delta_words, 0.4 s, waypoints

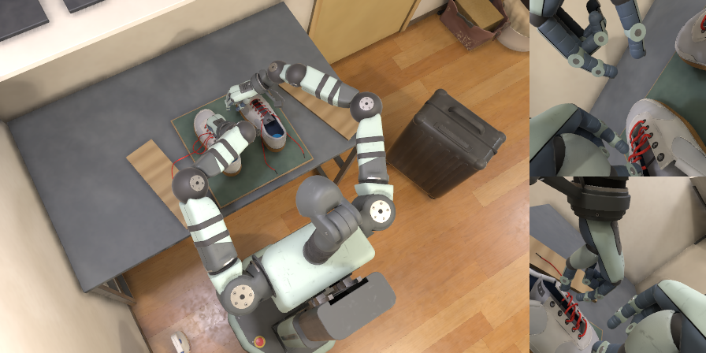R -20 1323 724, -28 95 -12, -92 -31 -23, 9, tips 13 24 105, 13 54 105, 5 37 62, -8 34 56. L -72 1367 657, -16 99 -1, 49 8 -87, 6, tips 13 -26 105, 13 -52 105, 5 -37 62, -8 -33 55. Base. Camera 2260, 6 94 35, 100 -6 0

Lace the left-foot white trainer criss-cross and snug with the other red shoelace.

R left 1 tipaway 0 open 1t500499500i500500500m500500500r500500500 L right 1 down 3 tipaway 0t500501500m500500499r500499499 B500500500
